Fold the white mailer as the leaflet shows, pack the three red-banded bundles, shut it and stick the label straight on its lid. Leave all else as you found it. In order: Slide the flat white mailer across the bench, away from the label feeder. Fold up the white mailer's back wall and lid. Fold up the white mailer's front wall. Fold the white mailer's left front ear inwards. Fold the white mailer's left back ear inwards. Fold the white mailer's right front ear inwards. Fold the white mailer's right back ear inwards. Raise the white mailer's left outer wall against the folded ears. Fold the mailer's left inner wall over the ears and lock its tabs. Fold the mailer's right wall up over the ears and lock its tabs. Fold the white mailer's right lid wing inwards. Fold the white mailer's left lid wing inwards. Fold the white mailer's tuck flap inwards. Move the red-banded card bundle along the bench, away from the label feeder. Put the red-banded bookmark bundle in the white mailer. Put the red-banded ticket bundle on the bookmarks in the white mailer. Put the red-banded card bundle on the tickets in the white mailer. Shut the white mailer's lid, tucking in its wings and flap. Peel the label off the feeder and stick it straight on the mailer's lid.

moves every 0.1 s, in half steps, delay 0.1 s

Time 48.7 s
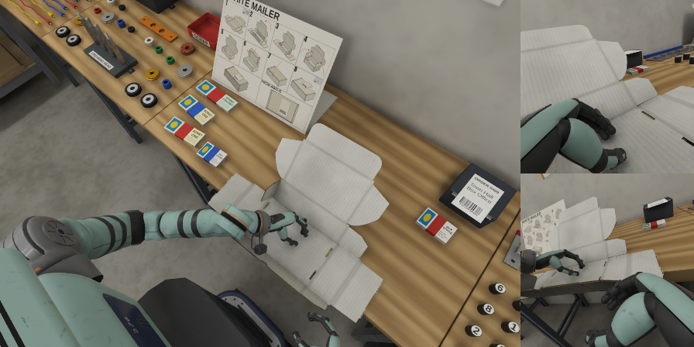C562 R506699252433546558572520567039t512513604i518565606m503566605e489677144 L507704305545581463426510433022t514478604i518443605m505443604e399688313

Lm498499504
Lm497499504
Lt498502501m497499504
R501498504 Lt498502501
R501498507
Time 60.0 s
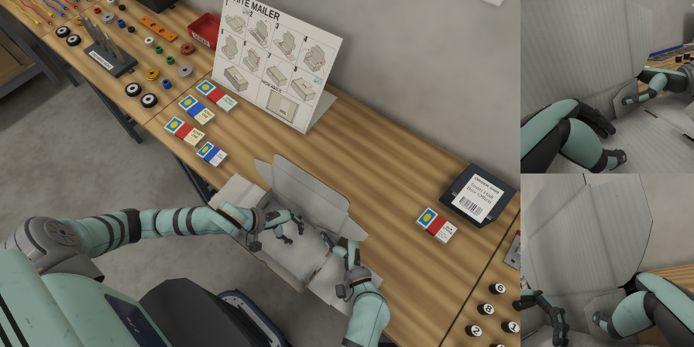C562 R525699307429533562555471578002t517535602i516551605m503547603e510690198 L503701307544582463426509433028t513479605i518443605m501433610e395688315

R493506499 L445416513m503509496
Rt495514494i502481492 L441422520497498500500m503509496
L435434534493498499500
L432452551490496496500
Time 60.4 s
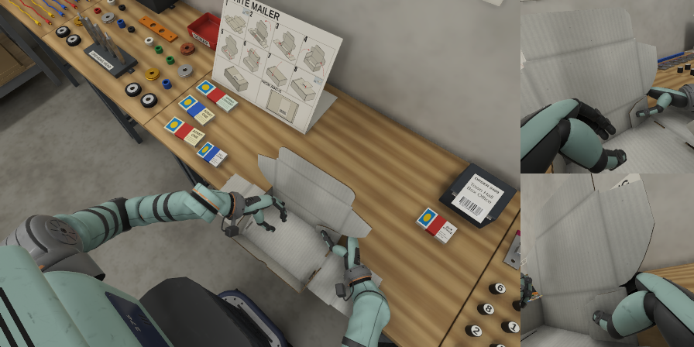C562 R525699307429534562555471578001t517536602i514551604m504547603e510690198 L492684311544582462427508432024t513479605i518443605m503441606e389683321

Rt493513494i503480492m500493497 L429470565487496496500
L428486569484496493500
L426496568483496489500
Rt490517492i496485493m500496498 L422506564483498483500
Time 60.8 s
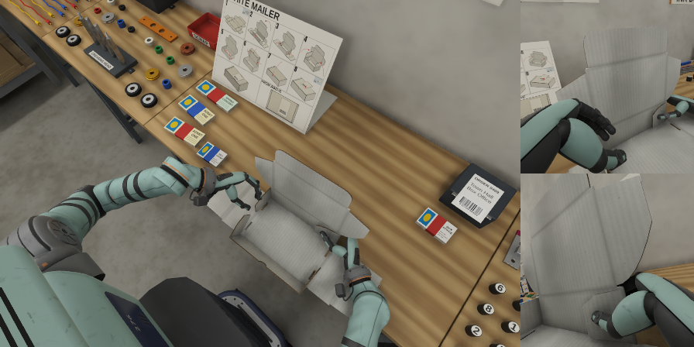C562 R524699307429534562555471579002t519533603i521550605m504545603e509690198 L477677324548576456429504430023t513479605i518443605m504442605e371675326

Rt490519491i494487494 L418516556483500480500e404470455
L417522549483502475500e421480443
L419528544483502472500e442496436
R501502499i497485493 L424536534486500469500e466522424
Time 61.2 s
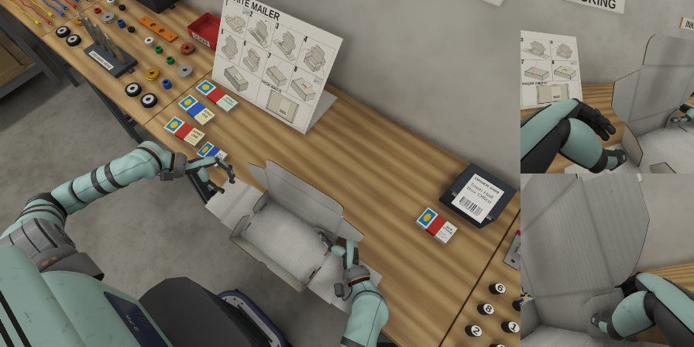C562 R524699307429534562555471579002t516532603i520549605m503545603e509690198 L459680337558561447430505429023t513479605i518443605m504442605e350668317

L429540517489498466500e489544407
L438544494497494466500
Rt492517492i499483492m501495497 L449548475503490466500
L460552460506486469500
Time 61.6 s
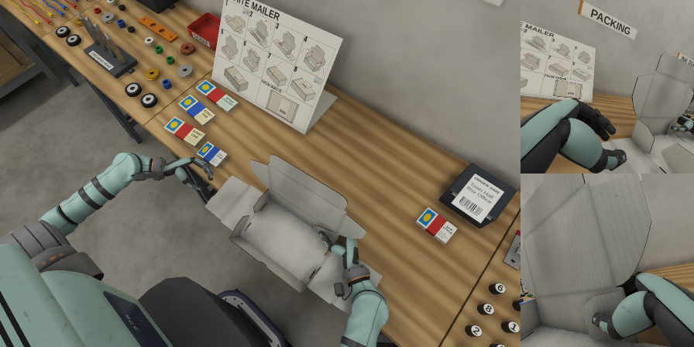C562 R524699308429534562555471579002t516533603i517550605m503546603e509690198 L444688342573541444434517426023t513479605i518443605m504442605e346675297

Rt491516493i501482492 L468550453509484472500
L469550449509484472500
L470550450509484472500
L479536465507488479500
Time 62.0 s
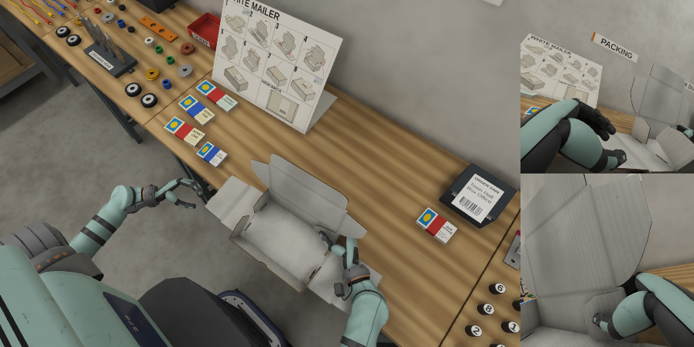C562 R524699307429534562555471579002t515534603i514549604m504546603e509690198 L436699333586524456450534421023t513479605i518443605m504442605e354684272

L492516483
L499502496501500499500
hold
hold
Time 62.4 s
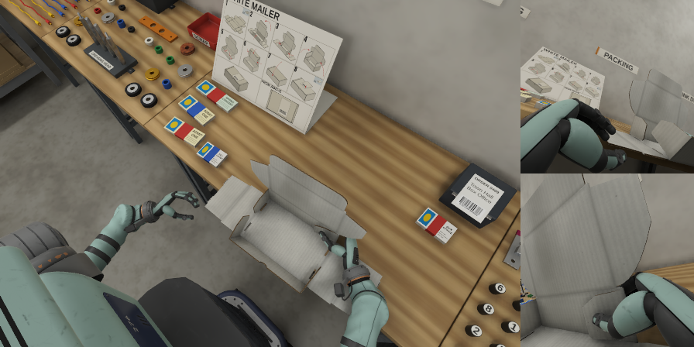C562 R524699307429534562555471579002t515534603i515549604m504547603e509690198 L433704329591517462458542419023t513479605i518443605m504442605e359686264

hold
hold
L500496500
hold
Rt491516492i502482491m500494497
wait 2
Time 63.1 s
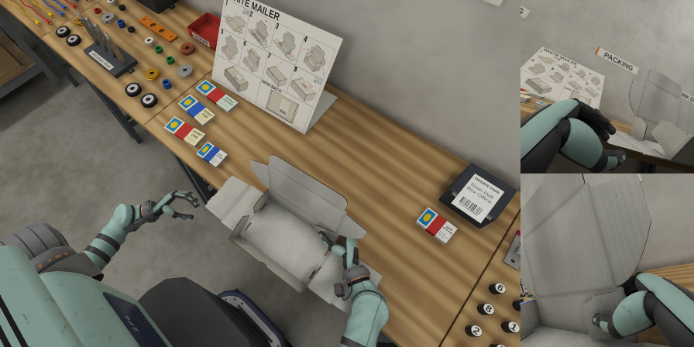C562 R524699307429534562555471579002t515534603i515550605m504546603e509690198 L433704329591517462458542419023t513479605i518443605m504442605e359686264

Ri500483492
Ri499484493
Rt491518491i498486494 L501508499t500503500i500496500m500497500
Ri496488495 L508544497500496500500t500509500i500491500m500492500
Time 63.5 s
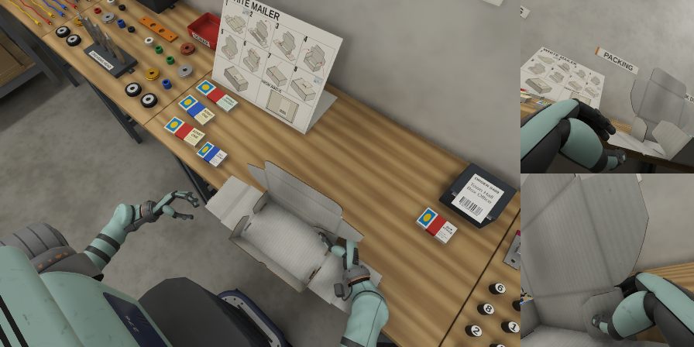C562 R524699307429534562555472579003t515532604i521548604m503545602e509690198 L433704329591517462458541419023t513479605i518443605m504442605e359686264

Ri499485494 L523570497500494500500t500514500i500486500m500486500
L541554499501494501500t500517500i500483500m500484500
L549524501t500519500i500482500m500482500
L547494501
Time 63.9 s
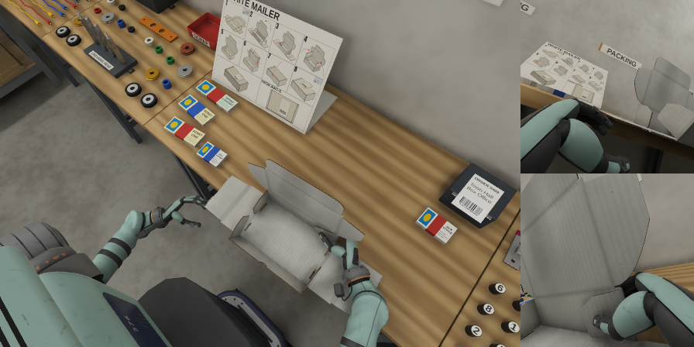C562 R524699307429534562555471579003t514532603i519549605m503546603e509690198 L438715329592517465461542418049t513491605i518430606m504430606e367689264

Ri497486493 L538470501504502504500
L523448500508504506500
L511434494510504507500e465488504
L508430486511504506500i500499500e445478510
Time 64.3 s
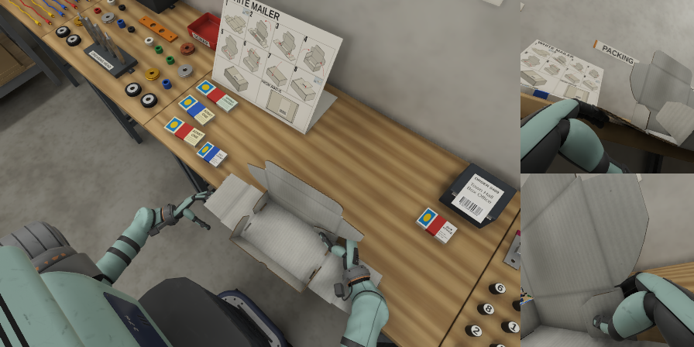C562 R524699307429534562555471579003t513532603i519549604m503546603e509690198 L446710329591521464459543420075t513505605i518418606m504417606e368690265

L510432476511506506500e448478507
L510438465511506506500e463480494
L513444456510506504500
L524448456510506504500e477486494
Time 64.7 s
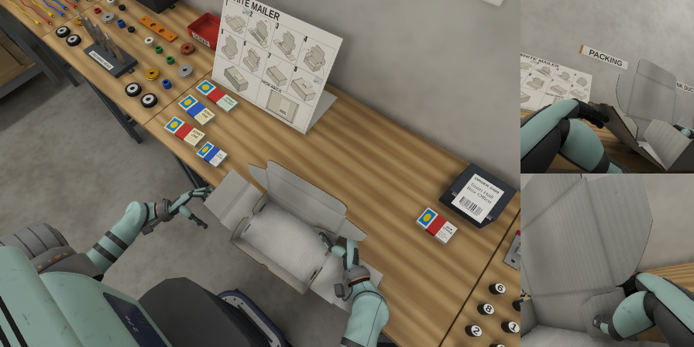C562 R524699307429534562555471579003t513532603i518549604m503546603e509690198 L448696324588529463453547425075t513505605i517417606m504417606e358686265

Ri499484493 L537456460511506506500e483492508
L547466462511506506500e494500514
L552474462513506504500
Ri496487494m501494497 L551488463517504500500i501499499
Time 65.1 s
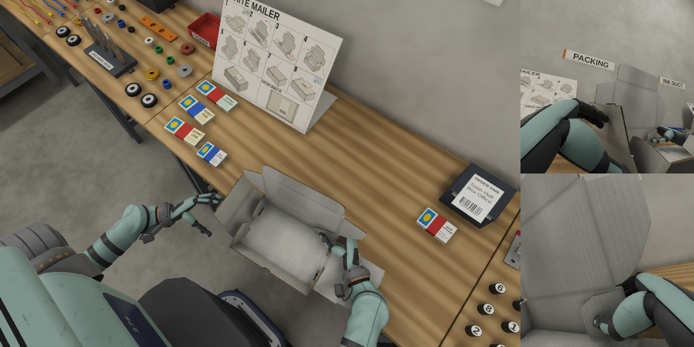C562 R524699307429534562555472579003t513532603i522549604m503546603e509690198 L455688315585536462448551431075t513505605i517417606m504417606e354684266

L550502465521504496500i502499499
L538512470527504490500e537516480
L528518480530502487500e527510487
Rt494517492i496486494 L530516496520500497500i502497500e511508514
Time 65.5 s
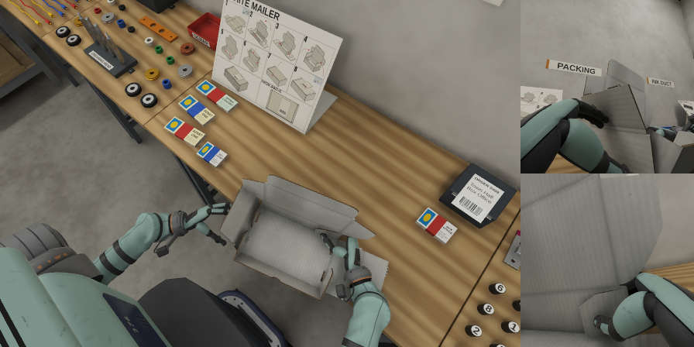C562 R525699306429533562555472579003t513532603i520549604m504547603e510690198 L464687308586538467449563441074t513505605i517419605m504417606e361687263

L533510507508500511500i503497500e499508544
Ri497485493 L533504516496500524500i503495500
Rt495516493i499483492 L531498520487500530500i503494499
Rt504519491i500485494m500494497 L533496518486500531500
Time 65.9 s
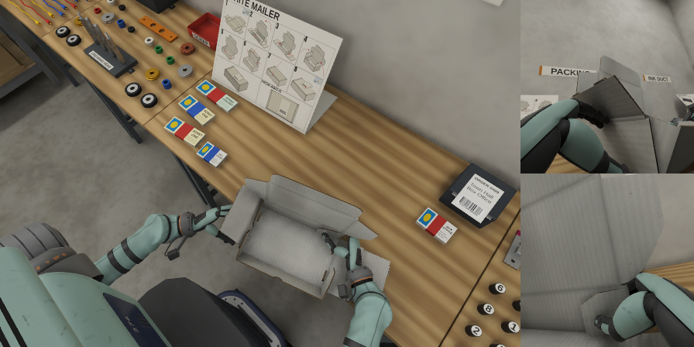C562 R526699306428532562555472579003t512534602i516550604m504548604e510690198 L469690310584545471447564445073t513505605i517421606m504417606e360688270

L535500516487498535500i503490498e541520533
L534506509496494538500i504488498e561526499
L525508503503490540500i505488498e564526482
L523514494508490540500e559522486
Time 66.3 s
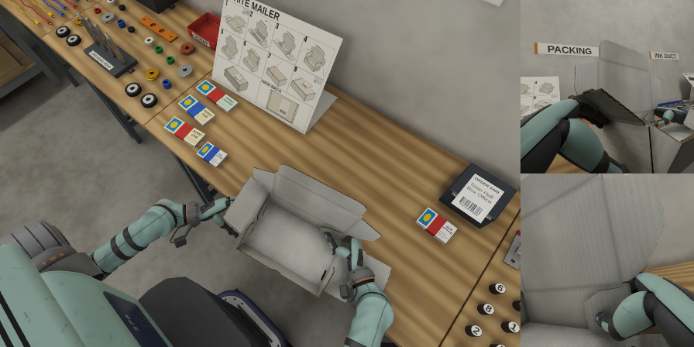C562 R527699306429532562556472578002t513537601i515553605m504551604e510690198 L473689314575559470438547437073t513505605i516421606m504417606e364690277

L523516492510490538500i506492498e554518497
L521516490510492538500i508497499e549514504
L518516490510494535500i510501501e545512511
L516510490507498524500i511506503e530508516
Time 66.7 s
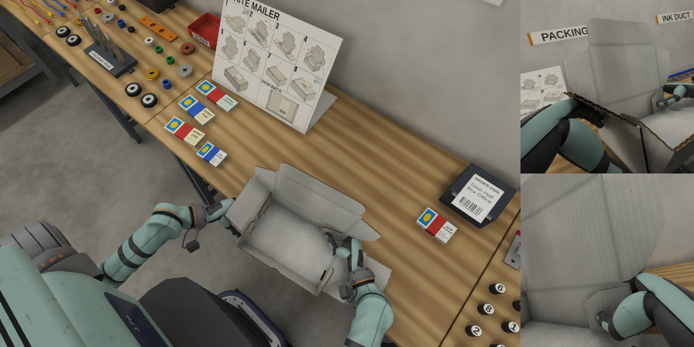C562 R527699306429533563556472578002t513537601i515553605m504551604e510690197 L474691315561578483436535432081t513505605i512407602m503416605e373693272

Li511511504e517506517
Li512514505
Li512517505
L507508493499510504500i512519505
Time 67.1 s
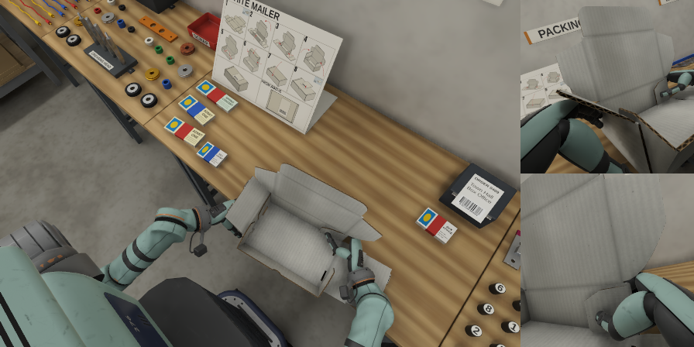C562 R526699306429533562556472578002t514537601i515553605m504551604e510690197 L475692315555583489437533430081t513505605i512405601m503417606e376693272

R480502508 L500508497496506499500i512520505e482498524
L494510500493502490500i512518504e465492527
R483504508496500499500 L494518503490504484500i510512502e455488525
R489504508494500500500 L493524504489506480500i508506501
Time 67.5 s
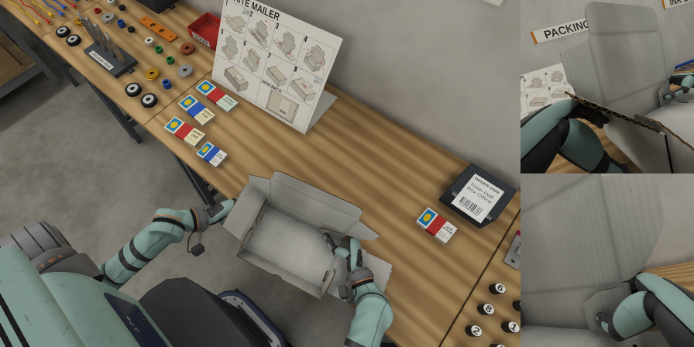C562 R526699306428533561555472579002t514536601i515552605m504550604e510690198 L473692315560579489440535428073t513505605i517422606m504417606e371692273

R492506508493500504500 L493526504489506480500i507501501
R494506508492502506500 L492526506489506480500i505497501
R496506507492502506500 L492524506489506480500i504494500
R497506506493502504500 L492522506490504482500i502492499
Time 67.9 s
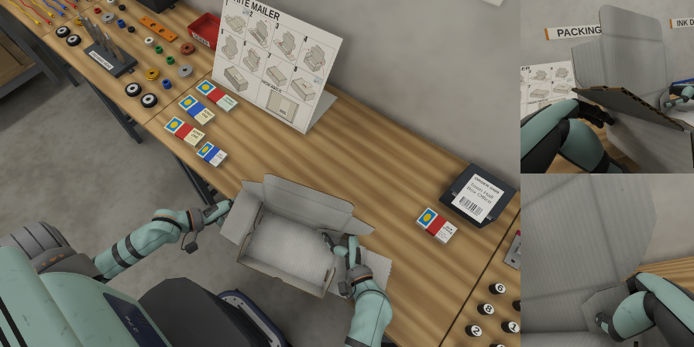C562 R525700307427535559555478581002t513535601i516551605m504550604e512689198 L472697317571567481444539426070t513505605i523428607m504417606e362689277

R496506504493502504500 L492518506492502486500i501492498
R497504503 L494514506493502490500i500492498
L496506504497500494500i499494499
Li498495499
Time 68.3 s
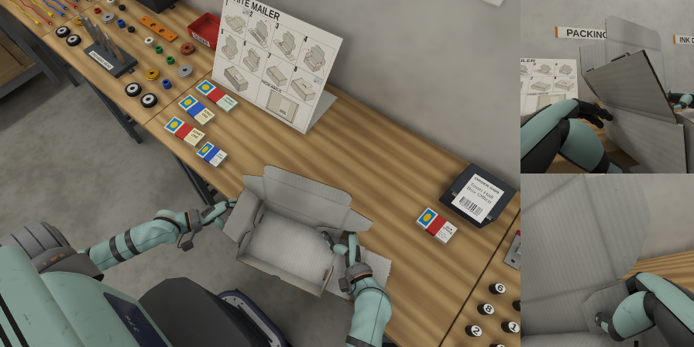C562 R525700308427535558556482581002t514536601i516551605m504550604e514688198 L470701317578557476448540425074t513505605i524420606m504417606e356685283

L500500500i498496499
R497504500499500501500 Li497498499
hold
hold
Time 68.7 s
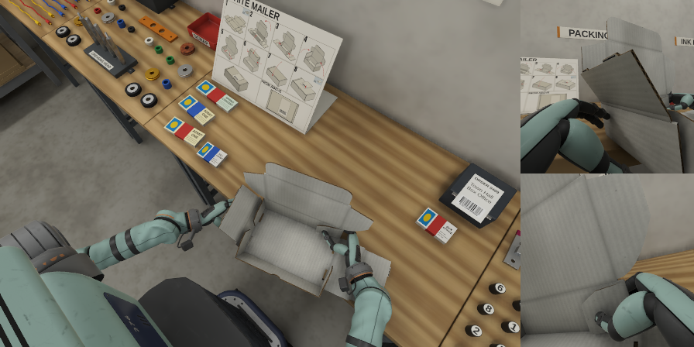C562 R525700308427535558556483581002t514536601i516551605m504550604e514688198 L470701318579557476448541425076t513505605i521415605m504417606e356685284

Li498500500
hold
Li498501501e494496514
Le487490533
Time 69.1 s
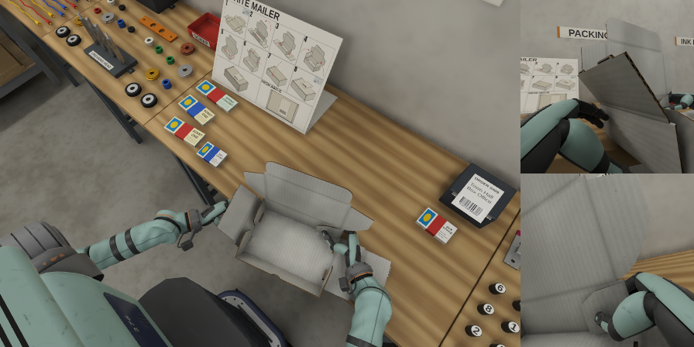C562 R525700308426535558556483581002t514536601i516551605m504550604e514688198 L470701318579557476448541425076t513505605i518415605m504417606e356685284

Li499502501e486486540
Le489486540
Li500502500e491486537
Li501502500e491486534
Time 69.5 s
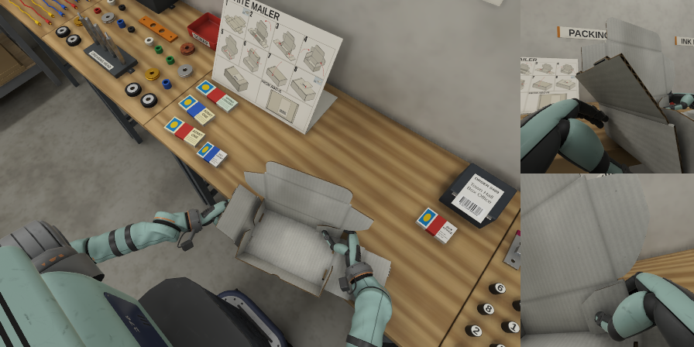C562 R525701308426535558556483581002t514536601i516551605m504550604e514688198 L470701318579557476448541425076t513505605i517416605m504417606e353683291

L496496487494500503500
L484494465489498508500e482488496
L477492446482496513500e479490476
L477492443479492513500
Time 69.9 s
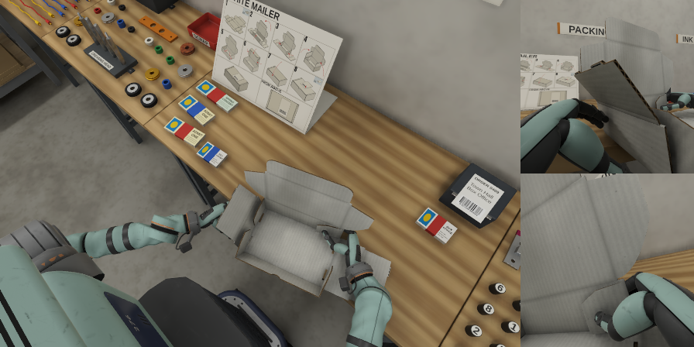C562 R525701308426535558556483581002t515536601i516551605m504550604e514688198 L469701314577558475448536423075t513505605i517417605m504417606e350680294

L486494449483486508500i501501500
L497496463490476504500
L506496477493468501500i502501500
L510496487497466500500e547514377
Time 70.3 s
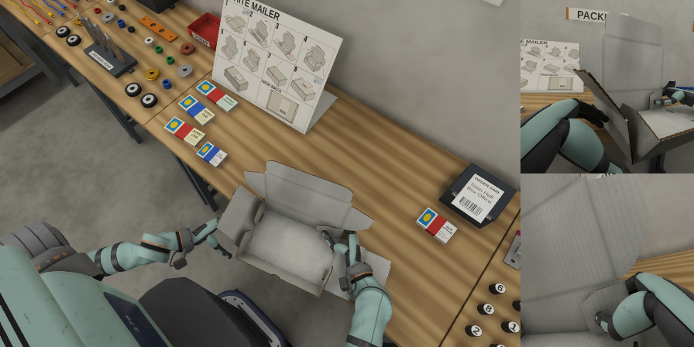C562 R525701308426535558556483581002t515536601i516551605m504550604e514688198 L465700304577560477456522413075t513505605i517417605m504417606e350682277

L511496489499466499500e554504381
L513498490497464497500e564494377
L513496499497474500500e555494414
L510494516494494503500
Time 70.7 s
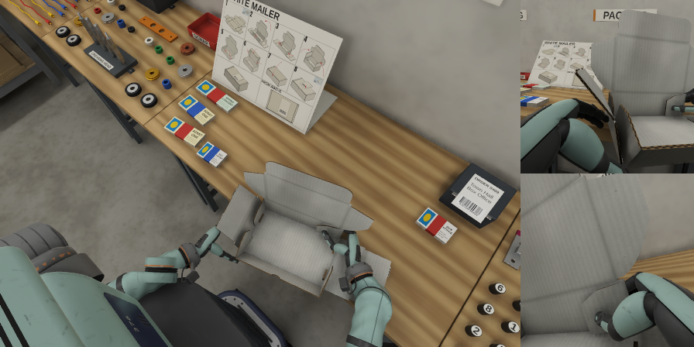C562 R525701308426535558556483581002t515536601i516551605m504550604e514688198 L468700303581559496481520404075t513505605i518418605m504417606e361683250

Rt500516493 L506494528494510503500
L501496533496514501500i500499501
L501498533497514500500
L503496531499514501500t500499500e487512572
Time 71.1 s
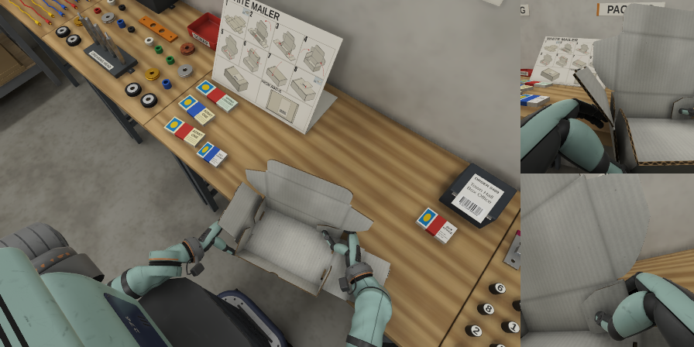C562 R525701308427535558556483581002t515536601i516552605m504550605e514688198 L469699307580560493479516403076t513505605i518417605m504417606e363686257

L504496530499514501500t500497501i500502500
L504496530497514503500t500492502i500504501m500502500
L504498527497514503500t501486502i500507501m500504500
L504498524499512501500t501485502i500508501
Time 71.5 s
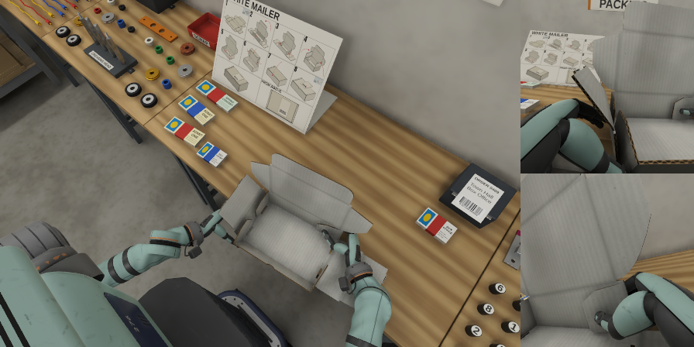C562 R525701308427535558556483581002t515537601i515552605m504550604e514688198 L470699314578561483469514406075t512506605i517418606m504417606e360688273

L504496521500510500500t501487502m500503500
L504496516500508500500t500492500i500504500
L504498510t500497500i500501500m499500500
R494502497 L501498504t500501500i501498500m500499500
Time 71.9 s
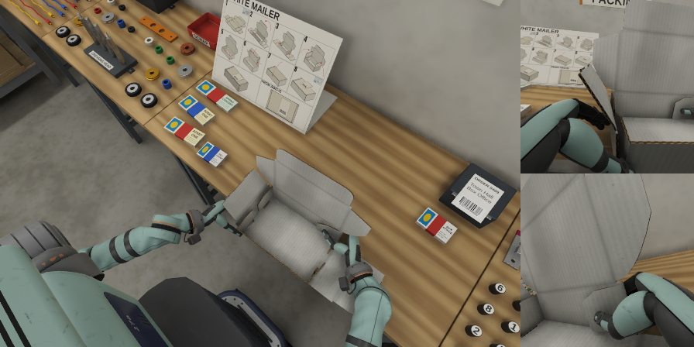C562 R525701308427535558556483581002t515536602i515552605m504550604e514688198 L470699318576561477462513409062t512496606i517423607m504421606e358686285

Rt498516492i501482493m500492497 L500496500500500500500t501502500m500498500
Lt501502499i501498499
Lt501501499i501498499
hold
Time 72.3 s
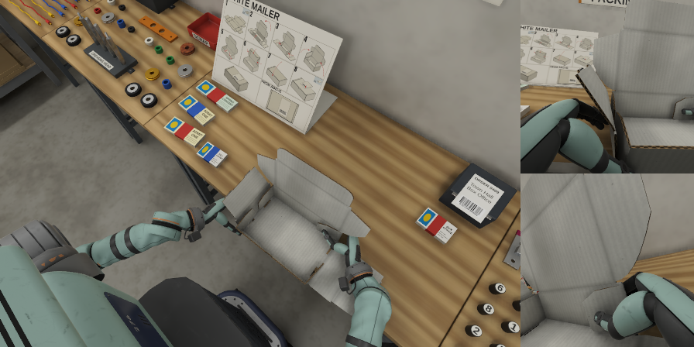C562 R525701308427535558556483581002t515536602i515552605m504550604e514688198 L471699319576561476461512409066t512500606i517422607m503420606e358686287

L500498497t501501500
hold
Lt501500500
hold
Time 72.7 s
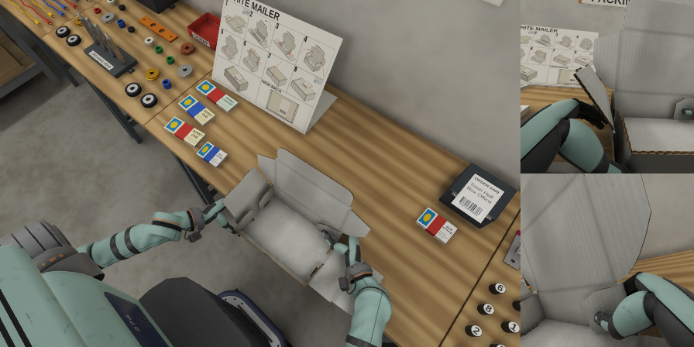C562 R525701308427535558556483581002t515536602i515552605m504550604e514688198 L471699319576561476461513409070t512502605i517420606m503420606e358686287

L501496499t501500500i500499500
L504488499506504503500
L506480497511508506500
L503474494518504504500
L499472493525494500500
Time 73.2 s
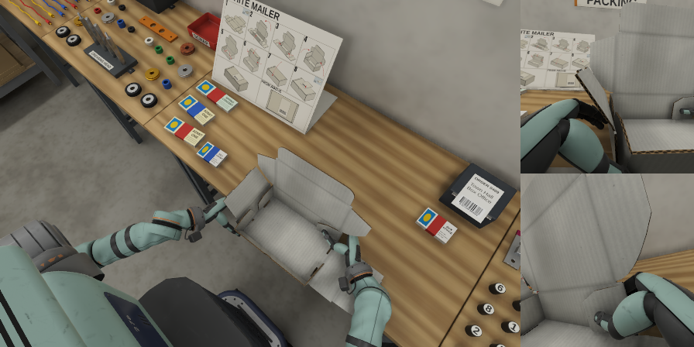C562 R525701308427535558556483581002t515536602i515552605m504550604e514688198 L471697319574563477458515410072t512504605i516419606m503420606e359686289

L494472492527488496500
Rt497517491m500494497 L492472492528488494500i501500500
L494474492527496493500
L499476490523506492500
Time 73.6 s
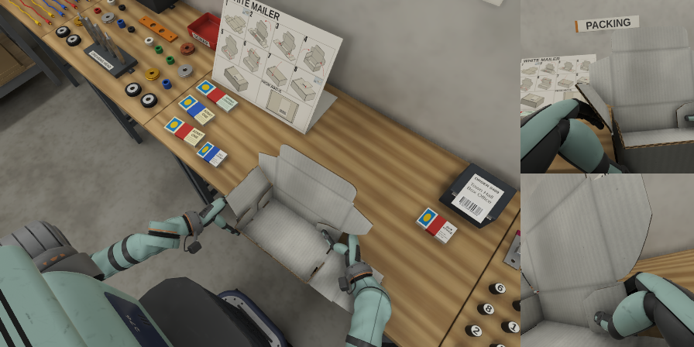C562 R525701308427535558556483581002t515536602i515552605m504549604e514688198 L470692318576565494465533412072t512504605i517419606m503420606e360688278

L504480493518516493500
L508486494517522494500
L506492497511516497500
L503494497
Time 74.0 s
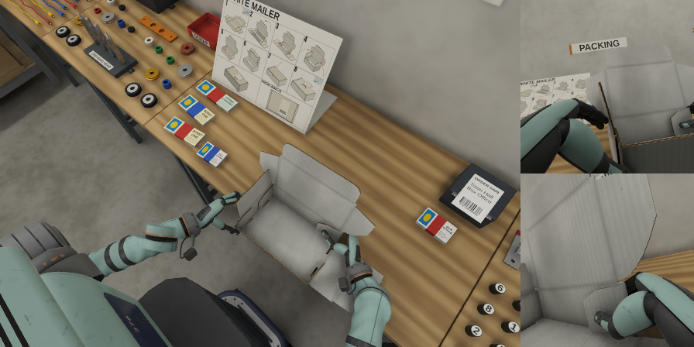C562 R525700308427535558556483581002t515536602i515552605m504549604e514688198 L471688317578562497459548422072t513504605i515418605m503420606e357686282

hold
hold
hold
R496506499501500499500 L500500497510494501500t500499500m500499500
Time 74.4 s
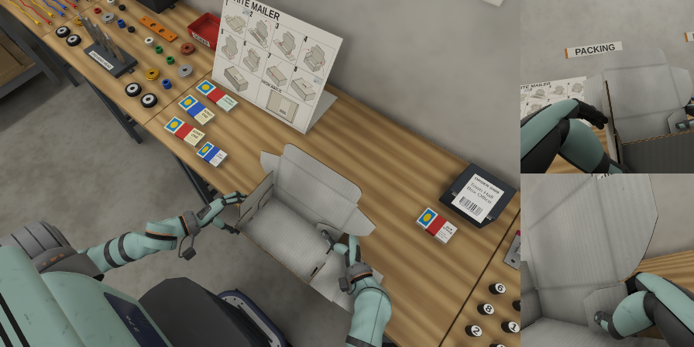C562 R525700308427535558556483581002t515536602i515552605m504549604e514688198 L471687317579562496457549424072t513504605i515418605m503420606e356686284

R494506497504500496500 L500504494518486504500t500502500i502498500m500496500
R494506497504498496500 L500506494521484507500t500505499i502495500m500493500
R494506497503498494500 L499506496523484509500t500506499i502494499m500492500
R494504497504500493500t495516491m500494498 L499506496524482507500t500505499i502494499
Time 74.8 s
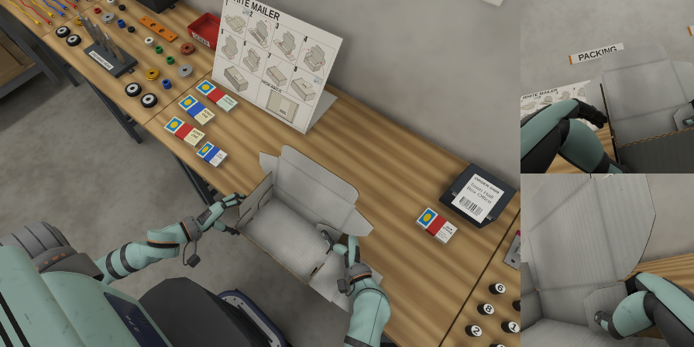C562 R525701308428535559556479580002t515537601i515553605m504550604e512689198 L471689317577564509462556426078t513506604i515416605m503416606e359687274

R496504496506500494500 L499506496524482507500i503496499e531500426
R496504496504498496500 L499506496523482509500i503497499
R497504497504498496500 L500506497520484506500
R497504497503500497500 L501502499513490504500
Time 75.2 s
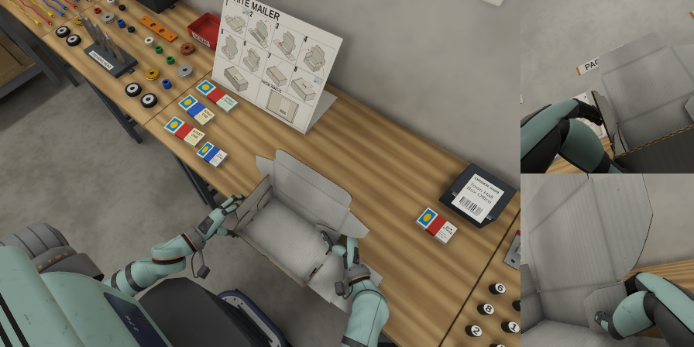C562 R524701308429536561555473579002t515537601i515553605m504550604e510690198 L470690317570564531468567433081t513512603i517410604m503411606e366688257

Lt499498501
Lt499497501
Lt499496501i502497499
L500498500
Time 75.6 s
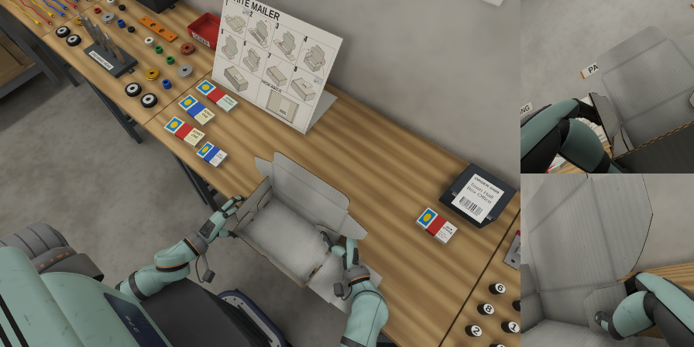C562 R524701307430535562555471579002t515537601i515553605m504550605e509690198 L470691317567564537470570435081t513513602i518412604m503411606e369687251

L500498500501504499500t499496501
L499498496504514499500t499496501
L499496493504526499500
L504496499497532500500t500496501i501500500
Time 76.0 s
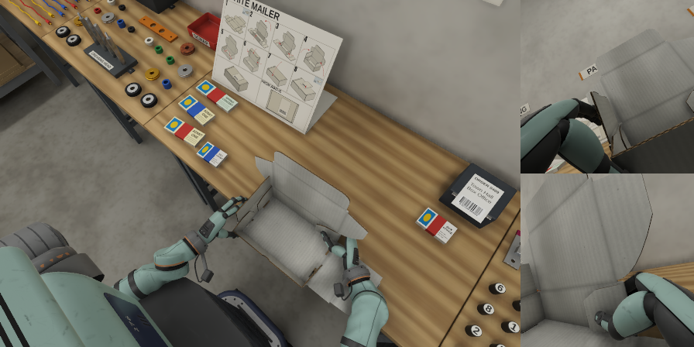C562 R524701307430535562555471579002t515537601i515553605m504550605e509690198 L470691316569563535467571437081t513511603i518409604m503411606e366687254

L513496504490534504500i501501500
L517496506484532510500
Rt494516492i502481492 L518496504483526511500
L513498501489514508500i501500500
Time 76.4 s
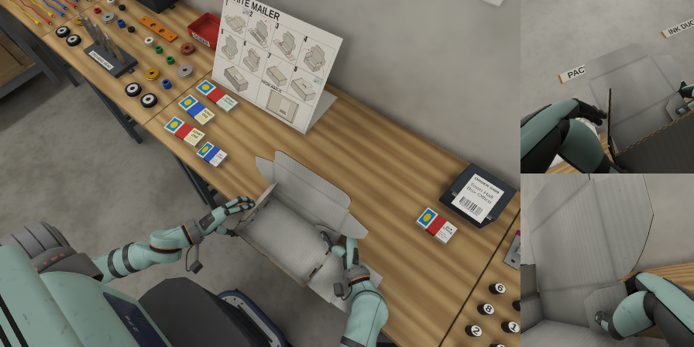C562 R524701307430536562555471579002t515537601i515553605m504550605e509690198 L472691316574566513451566443081t512511603i518411604m503411606e357686283

hold
Lt501495501
hold
Lt501495501
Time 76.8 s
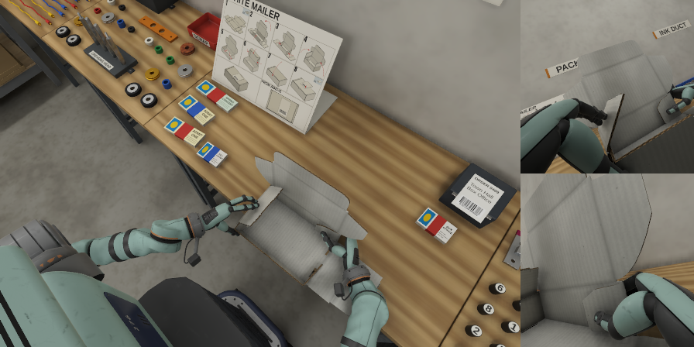C562 R524701307430536562555471579002t515536602i518553605m504549604e509690198 L473691316572569505445561443081t512510603i518412605m503411606e357685292

Li500498499
Lt501498500
hold
Li501497499
